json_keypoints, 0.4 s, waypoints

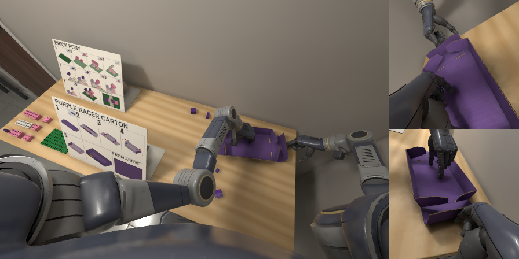R 410 -436 795, -24 21 -95, 71 71 -2, 47, tips 15 4 124, 15 88 125, 6 43 74, -10 40 66, -22 39 59. L 454 -200 796, 0 -1 -100, -9 100 -1, 49, tips 16 -3 124, 15 -89 126, 6 -44 73, -10 -41 65, -22 -39 59. Base. Camera 96 5 1478, 51 5 -86, 9 -100 0
{"right": {"points": [438.8, -460.2, 909.2, 386.8, -459.2, 796.0, 434.1, -411.9, 794.4], "thumb": [15.3, 3.9, 124.3], "index": [14.7, 88.2, 124.9], "middle": [6.3, 43.4, 74.0], "ring": [-9.7, 40.4, 65.7], "little": [-21.6, 39.0, 59.4]}, "left": {"points": [453.3, -198.6, 915.8, 450.5, -165.9, 795.4, 456.9, -234.1, 796.2], "thumb": [16.0, -2.7, 124.2], "index": [15.5, -88.7, 126.0], "middle": [6.2, -43.8, 73.2], "ring": [-9.9, -40.5, 64.9], "little": [-21.7, -39.4, 58.9]}, "base": [0.0, 0.0, 0.000]}

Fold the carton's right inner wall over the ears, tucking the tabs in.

{"right": {"points": [439.7, -439.0, 933.6, 391.4, -446.2, 818.8, 436.1, -394.6, 817.0], "thumb": [15.8, 3.7, 124.6], "index": [15.9, 91.9, 124.6], "middle": [6.3, 43.5, 73.4], "ring": [-9.7, 40.4, 64.9], "little": [-21.3, 39.1, 59.0]}, "left": {"points": [452.1, -196.0, 899.7, 448.7, -160.4, 779.7, 455.3, -231.4, 779.7], "thumb": [14.9, -2.1, 124.2], "index": [14.6, -91.3, 125.7], "middle": [6.2, -43.9, 73.3], "little": [-21.4, -39.4, 59.0]}, "base": [0.0, 0.1, 0.000]}
